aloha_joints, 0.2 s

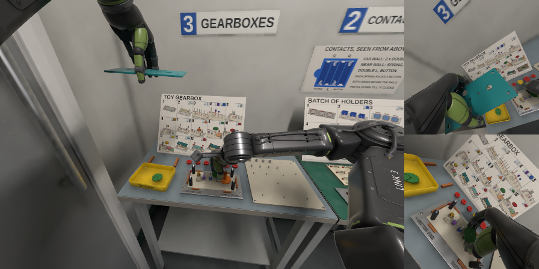R joints 114 64 -111 130 60 -78 83, 445 -262 46, 2 -2 -100, 97 -25 3, 31, tips 15 23 124, 24 69 125, 6 71 125, -10 42 56, -22 42 51. L joints 132 -11 -80 28 98 -91 19, 525 -85 394, -1 0 -100, -90 43 1, 76, tips 14 -3 125, 21 -94 126, 4 -93 125, -13 -94 122, -28 -98 106. Torso joints 258. Base. Camera 104 -41 445, 79 -37 -50, -42 -91 0
[2.296, -0.187, -1.403, 0.484, 1.709, -1.586, 0.337, 0.79, 0.014, -0.003, 0.125, 0.021, -0.094, 0.126, 0.004, -0.093, 0.125, -0.013, -0.094, 0.122, -0.028, -0.098, 0.106, 1.997, 1.115, -1.940, 2.262, 1.045, -1.370, 1.455, 0.33, 0.015, 0.023, 0.124, 0.024, 0.069, 0.125, 0.006, 0.071, 0.125, -0.010, 0.042, 0.056, -0.022, 0.042, 0.051, 0.258, 0.000, 0.000, 0.000]

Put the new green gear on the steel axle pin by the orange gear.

[2.297, -0.187, -1.403, 0.484, 1.709, -1.587, 0.337, 0.64, 0.014, -0.016, 0.126, 0.021, -0.086, 0.127, 0.004, -0.093, 0.125, -0.013, -0.092, 0.122, -0.028, -0.098, 0.106, 1.984, 1.118, -1.946, 2.268, 1.027, -1.364, 1.464, 0.17, 0.016, 0.044, 0.119, 0.023, 0.059, 0.122, 0.006, 0.061, 0.122, -0.010, 0.042, 0.056, -0.021, 0.041, 0.052, 0.258, 0.000, 0.000, 0.000]
